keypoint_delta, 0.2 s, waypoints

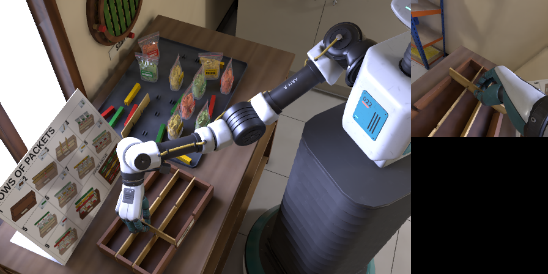R -165 1161 522, 25 96 -10, -33 -2 -95, 0, tips 18 44 123, 22 59 124, 4 55 120, -10 40 67, -22 39 60. Base. Camera 2044, 0 82 58, 100 0 0

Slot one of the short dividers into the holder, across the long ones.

R500519500499501501499501501t500519491i499492497m500493496r500500500l501500499 B500500500
